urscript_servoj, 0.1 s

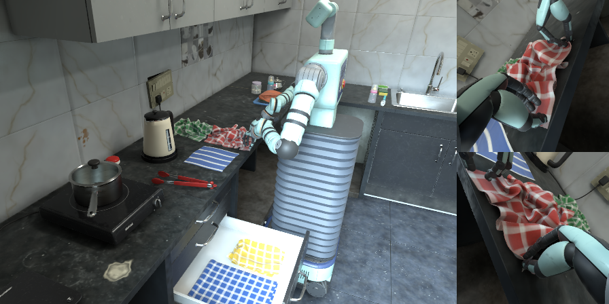R joints 33 36 -73 117 30 -82 86, 332 -46 833, 0 0 -100, 90 44 0, 0, tips 13 36 103, 18 46 105, 4 45 104. L joints 2 44 -47 126 18 -55 48, 315 123 842, 16 -10 -98, -82 53 -19, 14, tips 13 -26 105, 18 -52 105, 3 -53 105. Torso joints 333. Base. Camera -199 1626 1597, 34 -82 -45, -92 -40 2
servoj([0.5812, 0.6346, -1.2708, 2.0479, 0.5223, -1.4338, 1.5068]) # right
rq_move(255) # right
set_thumb([0.013, 0.036, 0.103]) # right
set_index([0.018, 0.046, 0.105]) # right
set_middle([0.004, 0.045, 0.104]) # right
servoj([0.0417, 0.7739, -0.8181, 2.1938, 0.3209, -0.9615, 0.8442]) # left
rq_move(209) # left
set_thumb([0.013, -0.026, 0.105]) # left
set_index([0.018, -0.052, 0.105]) # left
set_middle([0.003, -0.053, 0.105]) # left
set_torso([0.333])
set_base([0.000, 0.000, 0.0000])

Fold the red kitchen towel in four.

servoj([0.5812, 0.6342, -1.2714, 2.0462, 0.5214, -1.4323, 1.5065]) # right
set_thumb([0.017, 0.062, 0.089]) # right
set_index([0.017, 0.027, 0.096]) # right
set_middle([0.004, 0.038, 0.101]) # right
servoj([-0.0133, 0.7477, -0.7950, 2.1988, 0.2401, -0.9419, 0.8672]) # left
rq_move(182) # left
set_thumb([0.013, -0.021, 0.105]) # left
set_index([0.018, -0.058, 0.105]) # left
set_middle([0.003, -0.058, 0.105]) # left
set_base([0.000, 0.000, 0.0001])
